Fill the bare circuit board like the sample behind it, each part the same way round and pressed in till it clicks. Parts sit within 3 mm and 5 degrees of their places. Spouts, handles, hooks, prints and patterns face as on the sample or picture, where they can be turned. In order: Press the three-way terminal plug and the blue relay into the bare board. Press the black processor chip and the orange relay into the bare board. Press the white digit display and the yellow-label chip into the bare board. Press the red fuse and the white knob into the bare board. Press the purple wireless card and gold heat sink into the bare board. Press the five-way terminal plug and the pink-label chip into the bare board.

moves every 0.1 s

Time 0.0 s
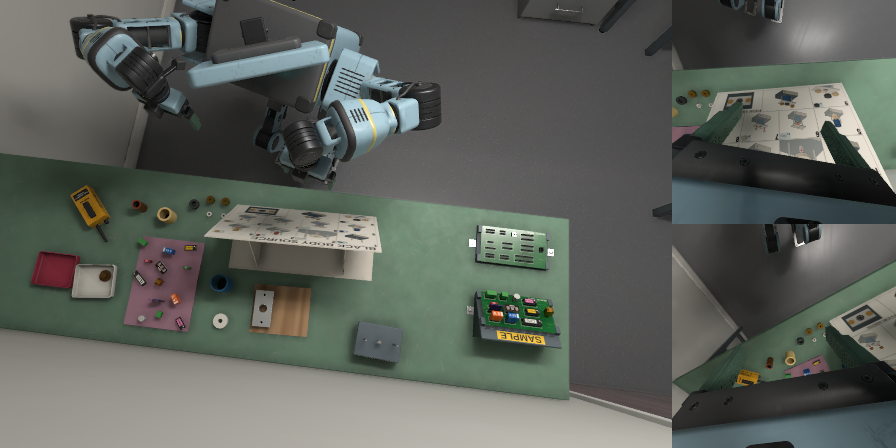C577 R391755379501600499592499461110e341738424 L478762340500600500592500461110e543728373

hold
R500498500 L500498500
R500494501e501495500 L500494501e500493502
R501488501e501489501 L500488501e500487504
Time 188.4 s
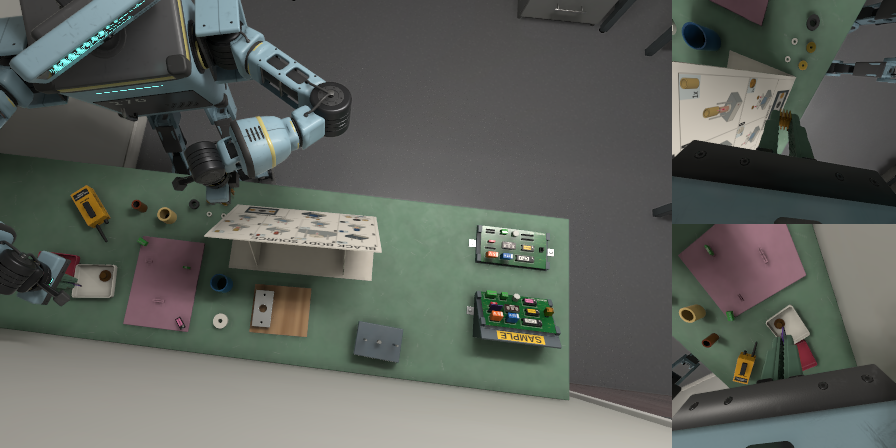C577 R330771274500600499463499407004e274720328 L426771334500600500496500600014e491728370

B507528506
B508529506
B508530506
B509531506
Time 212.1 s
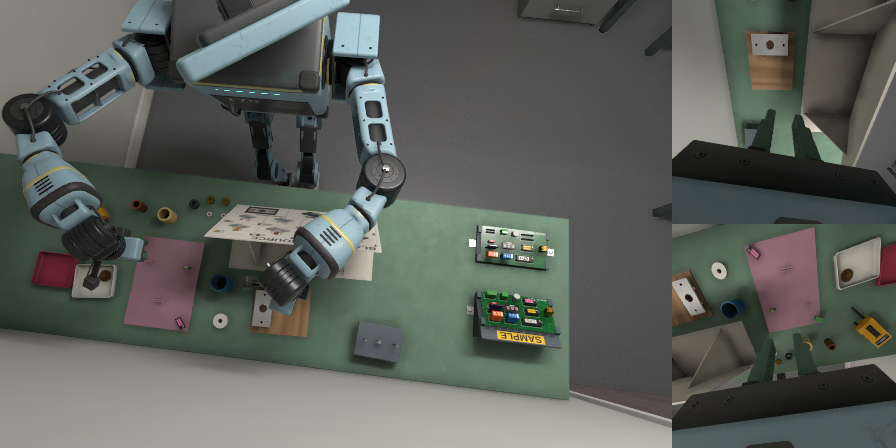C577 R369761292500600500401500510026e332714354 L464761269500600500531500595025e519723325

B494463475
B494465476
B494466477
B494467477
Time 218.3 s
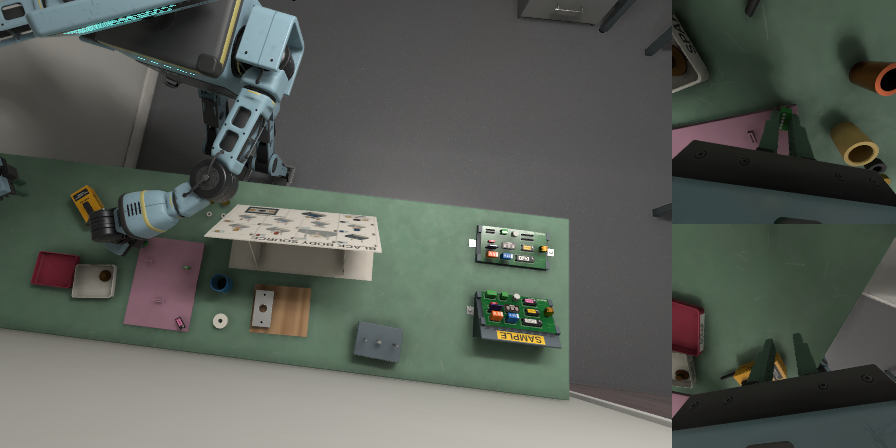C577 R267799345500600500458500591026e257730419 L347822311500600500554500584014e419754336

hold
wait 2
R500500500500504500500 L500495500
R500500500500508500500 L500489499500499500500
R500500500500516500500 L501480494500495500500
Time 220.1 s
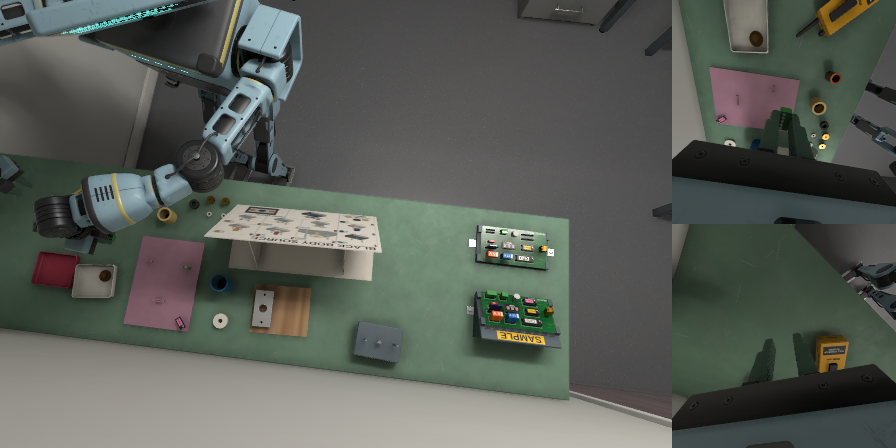C577 R267799345500600500573500568026e258729419 L348771304500600500521500598013e418728335

hold
R500500500500500500500
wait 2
B501502501
B501505503
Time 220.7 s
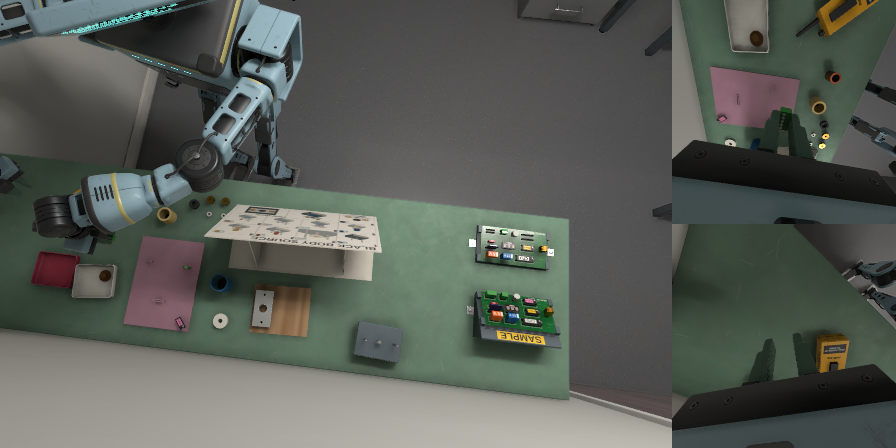C577 R267799344500600500573500568026e258729418 L349771304500600500521500598013e419727335

B502509505
B503513506
B505517508
B505520510
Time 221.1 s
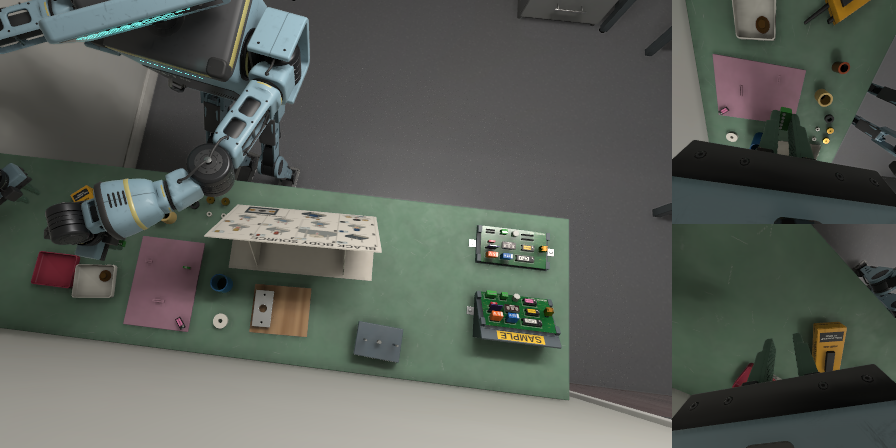C577 R274799339500600500572500569026e263729413 L356771300500600500520500598013e425727332

B506522512
B507525513
B507529515
B508531516
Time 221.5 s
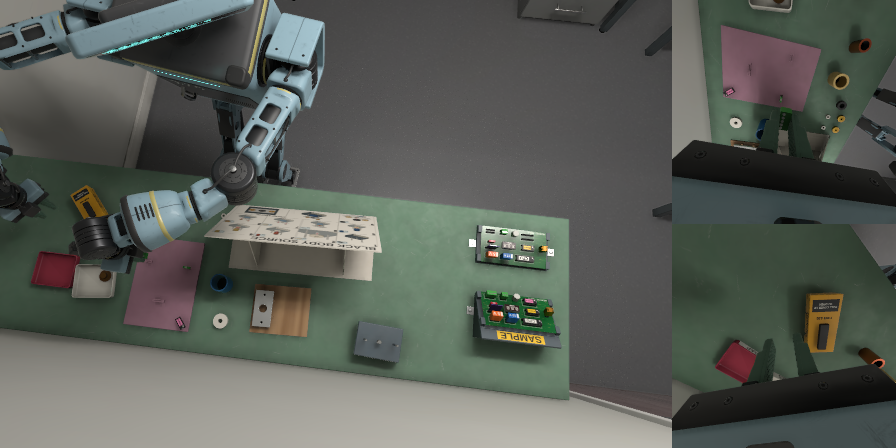C577 R289799327500600500569500573026e274729402 L373771291500600500515500599013e439727328

B508533517
B509535518
B509537519
B509538520
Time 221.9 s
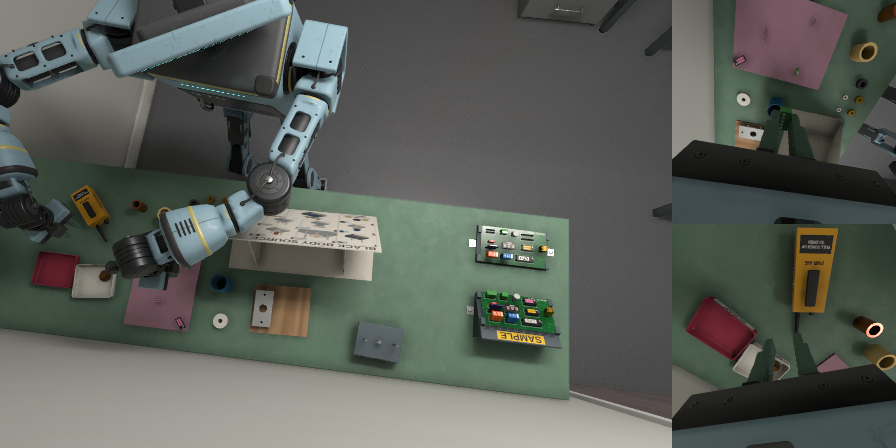C577 R309799312500600500565500576026e289729387 L395771282500600500509500600013e458727322

B510538520
B510539520
B510538520
B509538520
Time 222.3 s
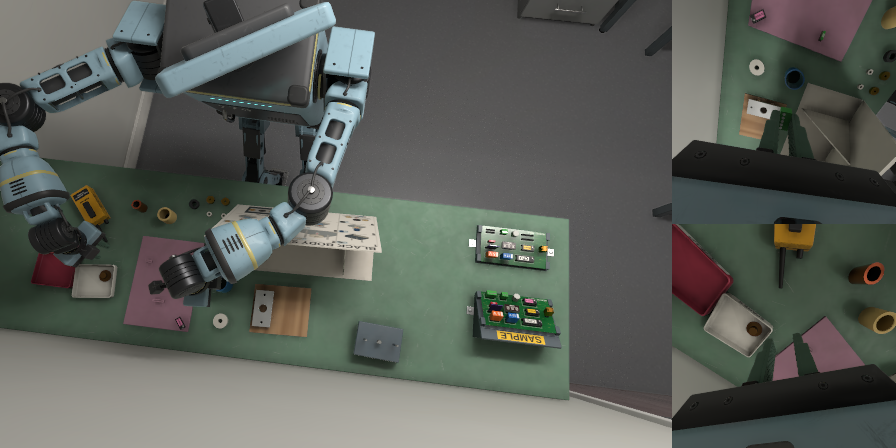C577 R329799299500600500560500580026e307729371 L417771273500600500504500600013e480727316

B509538520
B509537519
B509536519
B509534518
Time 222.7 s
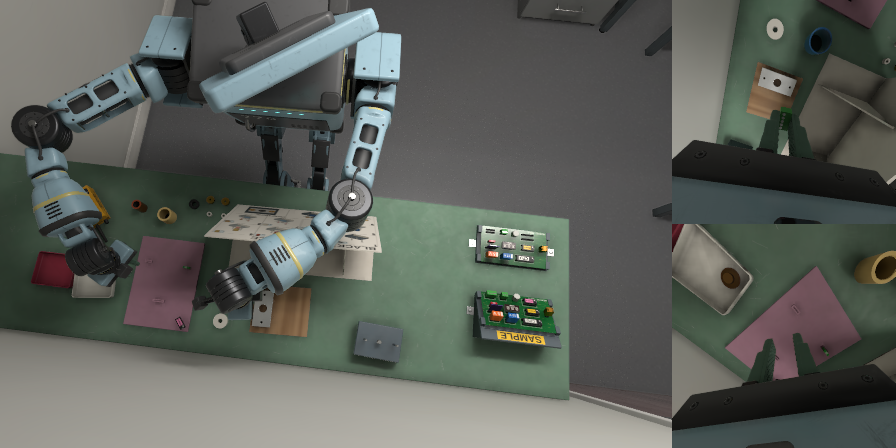C577 R355799286500600500555500584026e326729357 L443771265500600500497500600013e501727313

B508532517
B507529515
B507527514
B507524512
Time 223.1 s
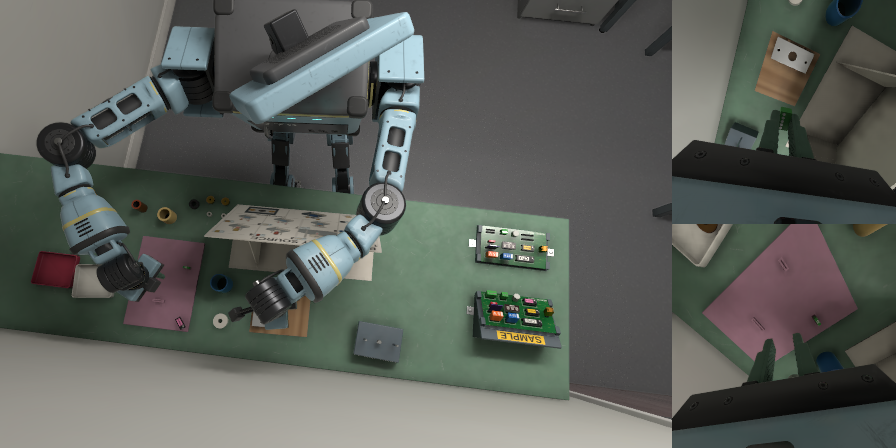C577 R373799277500600500551500586026e341729346 L462771261500600500493500600013e519727311

B506521511
B504518509
B503514507
L499499501 B503511506
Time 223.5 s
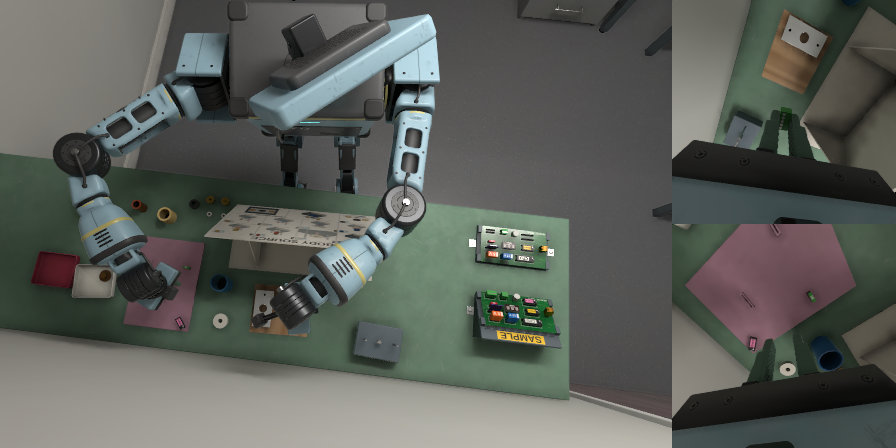C577 R383799273500600500549500587026e351729340 L473771259500600500490500600013e529727310

B502507504
hold
hold
hold
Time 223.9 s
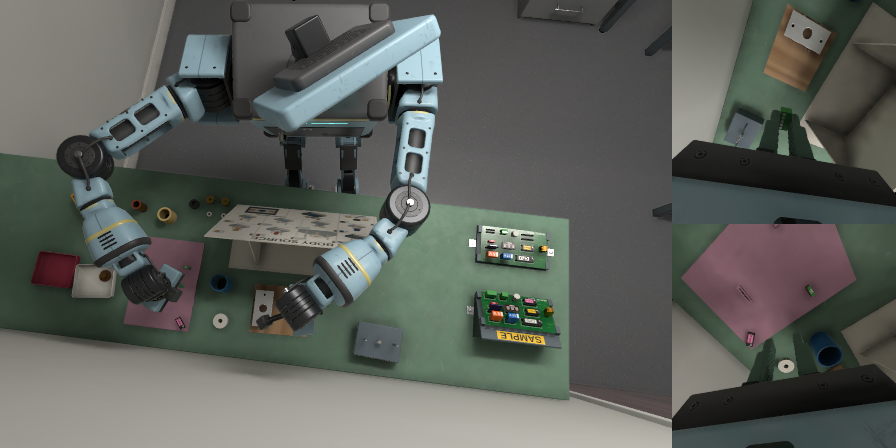C577 R385799272500600500549500587026e353729339 L475771258500600500490500599013e532727310

hold
hold
R500500496500503500500
R498500491500507500500
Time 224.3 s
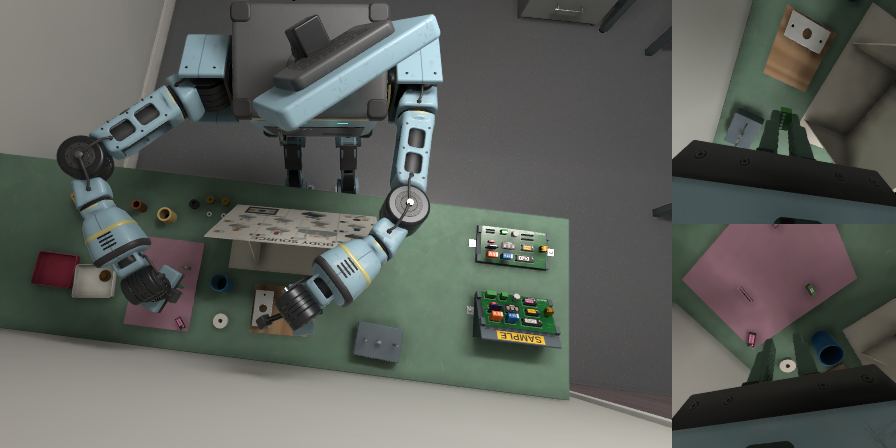C577 R385799271500600500551500586026e353729339 L475771258500600500490500599013e532727310

R497501484500512500500
R496503477500516500500
R494509469500518500500
R493517465499518500500
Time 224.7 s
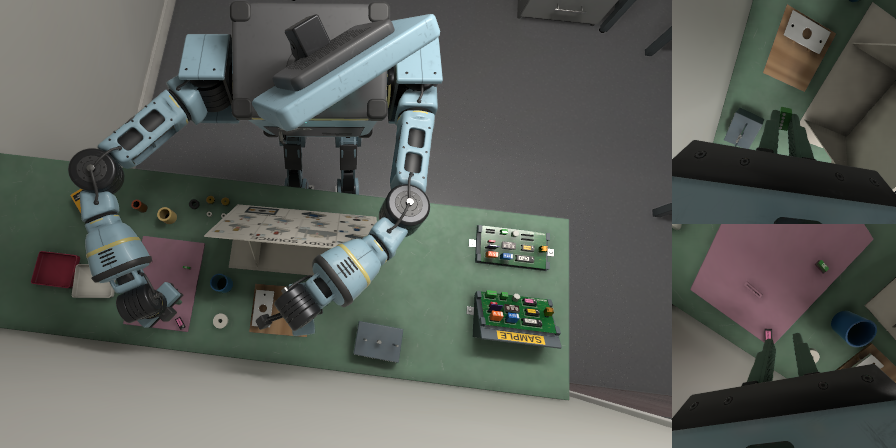C577 R382801259500600501570499571026e359730332 L475771258500600500490500599013e532727310

R494525469499518500500
R496528475499517500500
R497523484499512500500
R498515491500507500500
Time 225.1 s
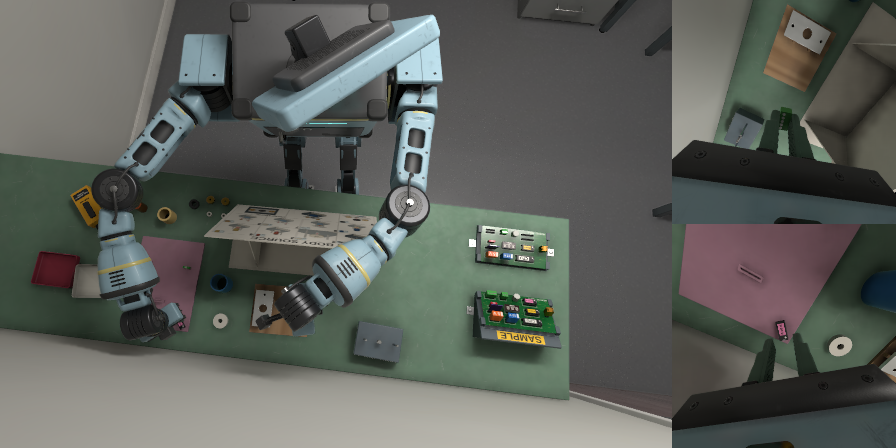C577 R380811250501600500584499555026e369738324 L475771258500600500490500599013e532727310

R499507497500503500500
hold
R499500500
hold
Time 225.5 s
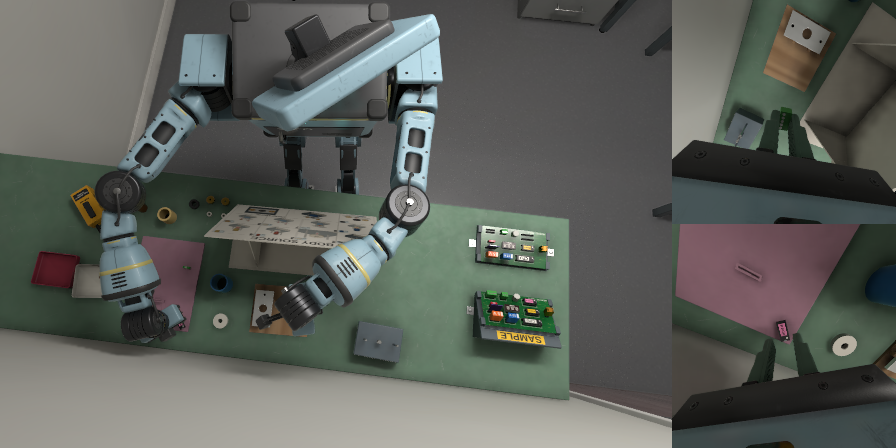C577 R380813249501600500584499554026e370739323 L475771258500600500490500599013e532727310

hold
R500502500500501500500
R499505500
R499510500
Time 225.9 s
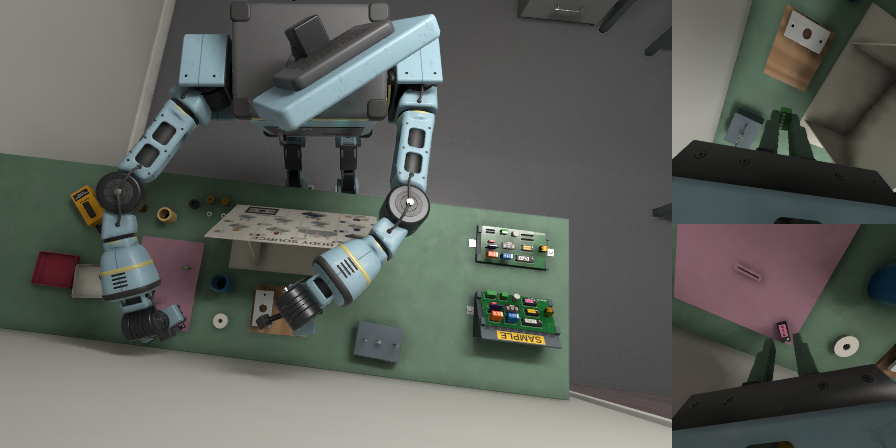C577 R380814249501600500585499553026e370740323 L475771258500600500490500599013e532727310

R499514500
R500517500
R500516500
R500511500499500500500
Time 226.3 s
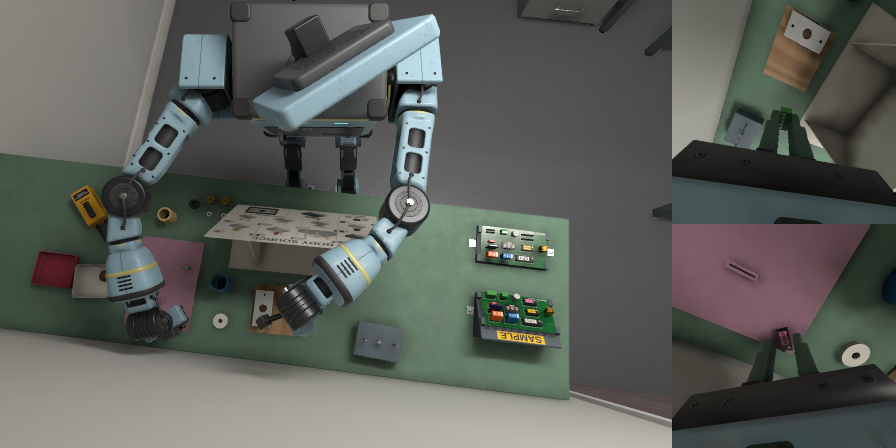C577 R380821249501600500585499553026e371743322 L475771258500600500490500599013e532727310

R501507500
hold
hold
R500500500500500500474
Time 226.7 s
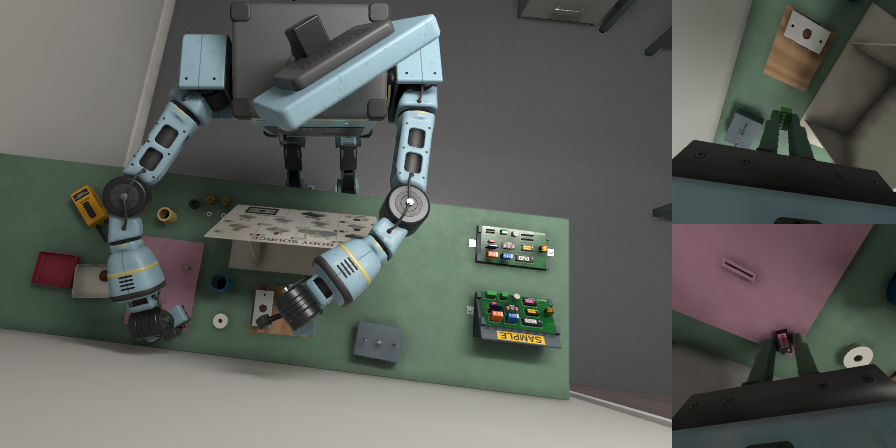C577 R380822249501600499585500553026e372744322 L475771258500600500490500599013e532727310

hold
hold
hold
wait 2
R500497500
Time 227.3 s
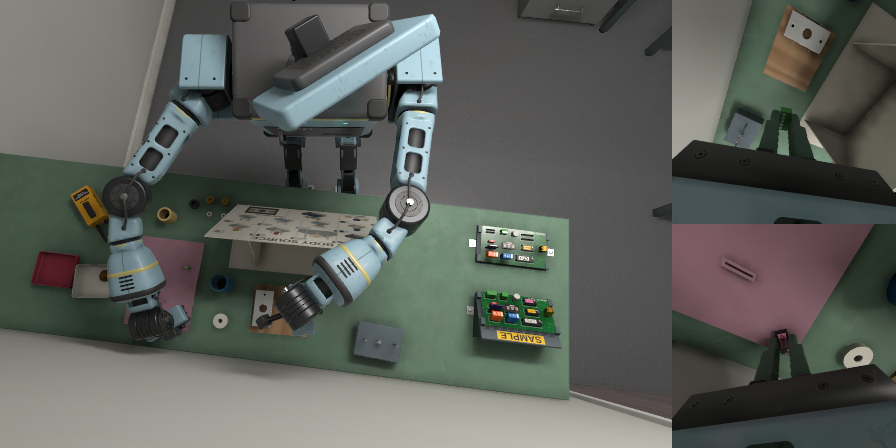C577 R380822249501600499585500553015e371744322 L475771258500600500490500599013e532727310

R500494500
R500487500
R500481500
R499474500
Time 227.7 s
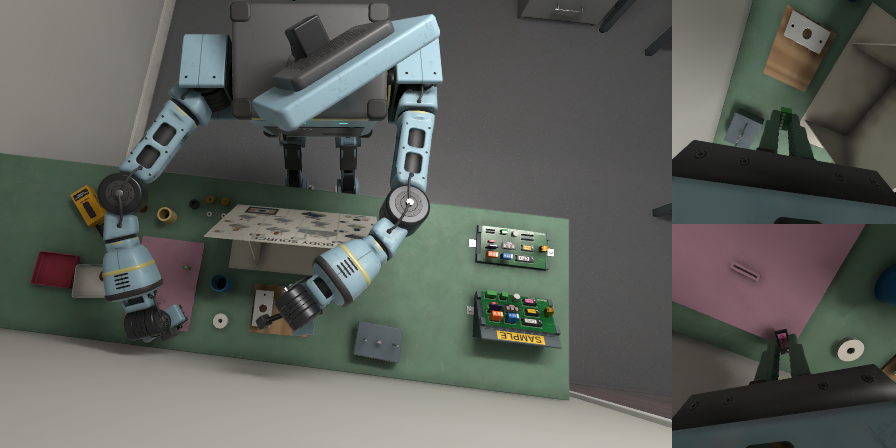C577 R380816249501600499585500553015e370741323 L475771258500600500490500599013e532727310

R500469500
R500464500
R502461502500498500500e496477504
R504460506500495500500
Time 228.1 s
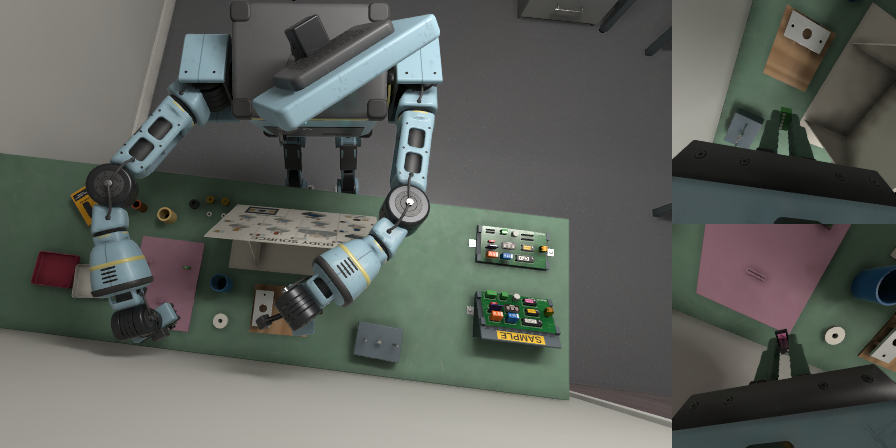C577 R381800250501600499584500555015e368733325 L475771258500600500490500599013e532727310

R507459511501492500500
R511461517501489500500
R514460521500486500500
R518459527500485500500
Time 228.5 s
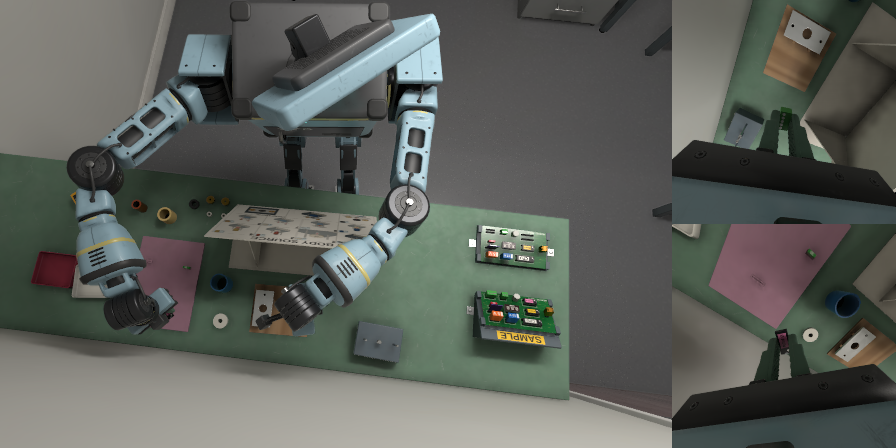C577 R385784257501600499575500567015e363724330 L475771258500600500490500599013e532727310

R521459531501486500500
R522460532501486500500
R522460532501486500500
R523459533500485500500
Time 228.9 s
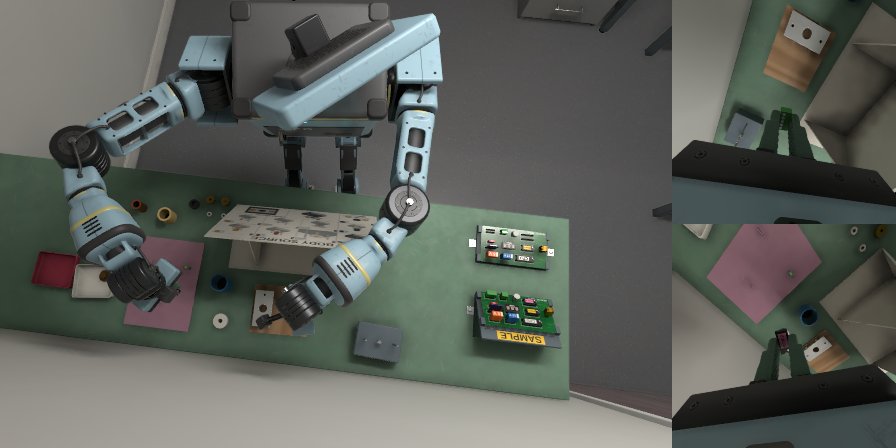C577 R396765272500600499556500583015e358716337 L475771258500600500490500599013e532727310

R523460534501485500500e496481514
R523462533501486500500
R523464533501486500500
R523469532501486500500
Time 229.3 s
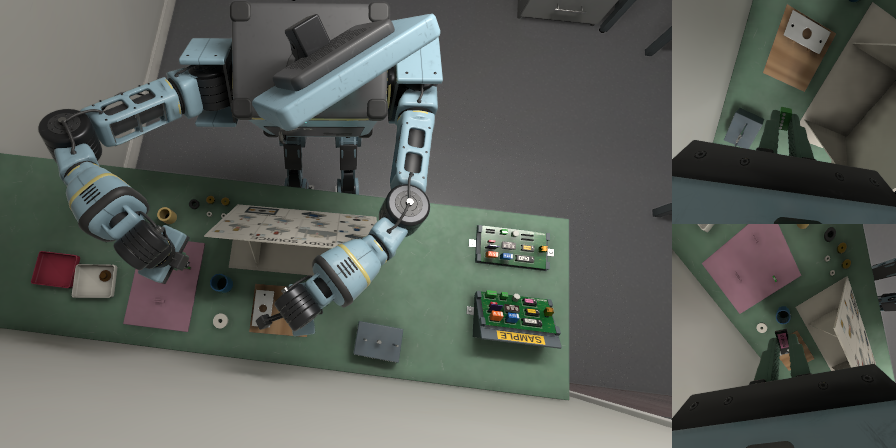C577 R405748287500600499537501593015e356709343 L475771258500600500490500599013e532727310

R523474533501486500500
R523482533501486500500
R523488533500485499500
R523494533500485499500
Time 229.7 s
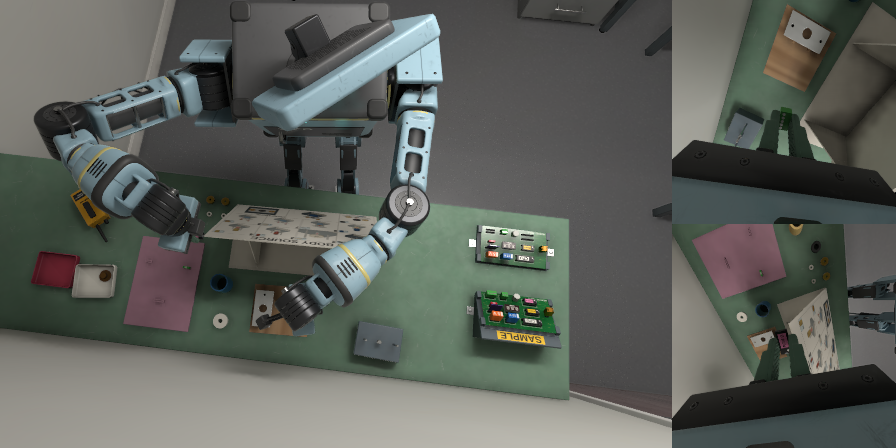C577 R415741301500600499516501599015e356705345 L475771258500600500490500599013e532727310

R523499533501486500500
R523505533501486500500e502494502
R523509532501486500500
R521515529501485499500
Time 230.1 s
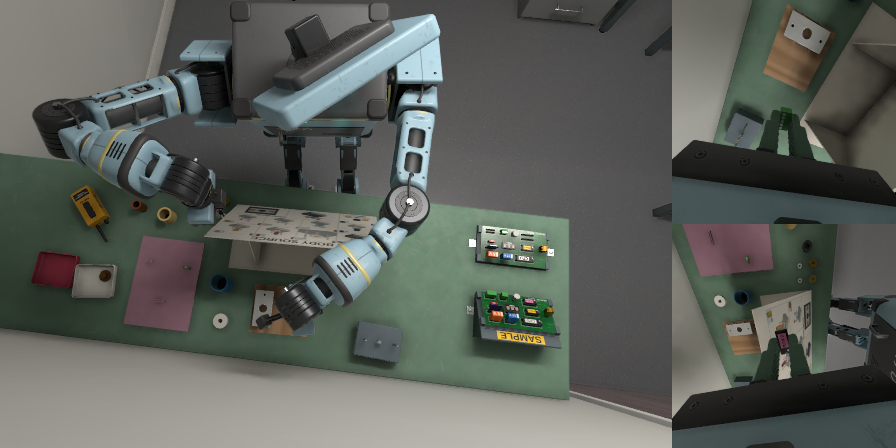C577 R425744316500600500494500600015e357703346 L475771258500600500490500599013e532727310

R518521526500486499500
R514527521500487500500
R511530516500488500500
R507526510501492499500
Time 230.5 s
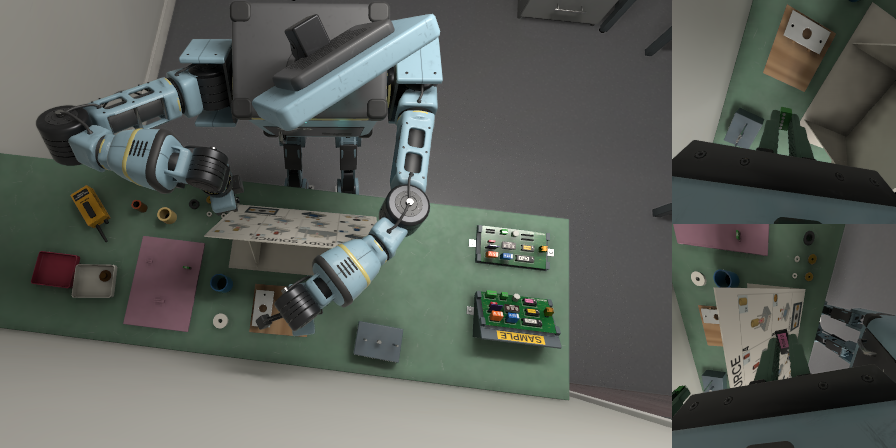C577 R431756324500600500476500597015e357706344 L475771258500600500490500599013e532727310

R504521506501496499500
R501514502500498500500
R500509500
R500504500
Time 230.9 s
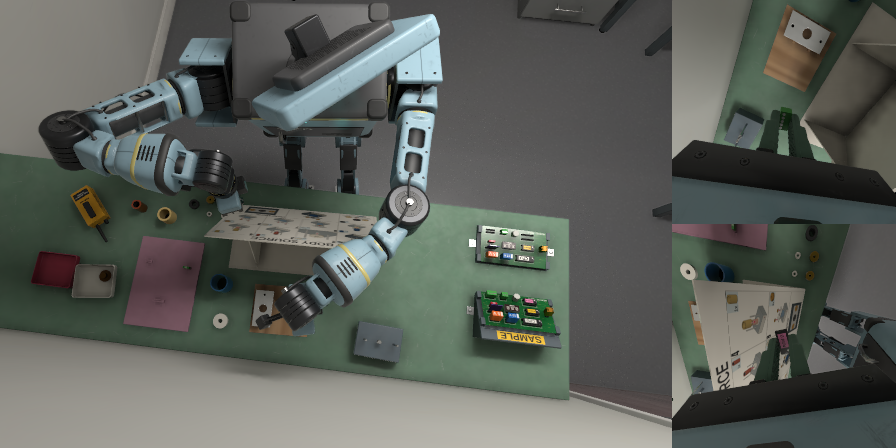C577 R431761325500600500473500596015e357708342 L475771258500600500490500599013e532727310

hold
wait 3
B499503499
B498505499
B498507499
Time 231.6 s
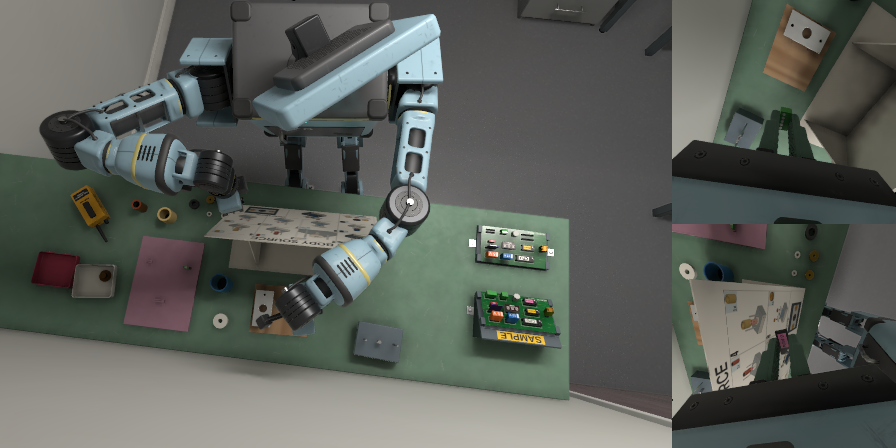C577 R432761325500600500473500596015e358709343 L475771259500600500490500600013e532727310

B498509498
B497512497
B496514497
B496516497
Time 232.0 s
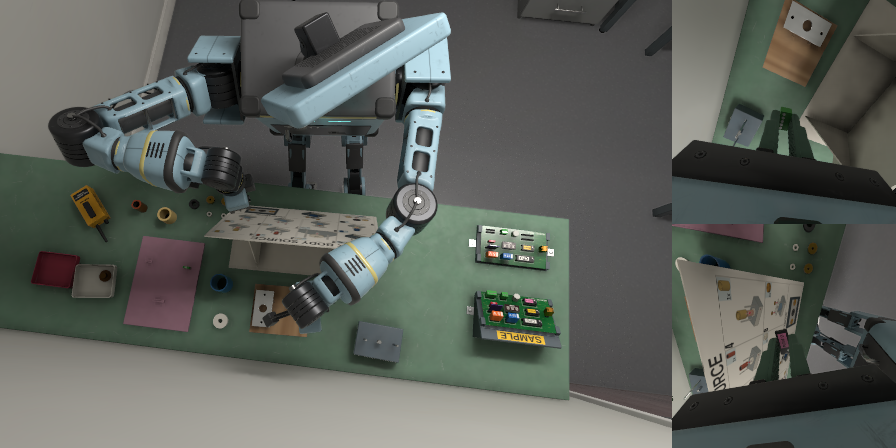C577 R436761327500600500474500597015e362709345 L479771260500600500491500600013e537727311

B495517497
B495519497
B494521496
B494523495
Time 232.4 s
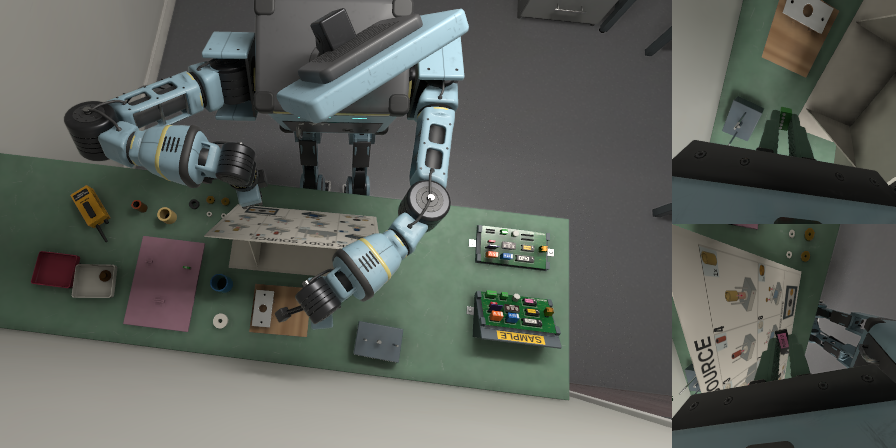C577 R444761330500600500475500597015e370709348 L486771262500600500492500600013e544727312

B493524495
B493526495
B492528495
B492530495
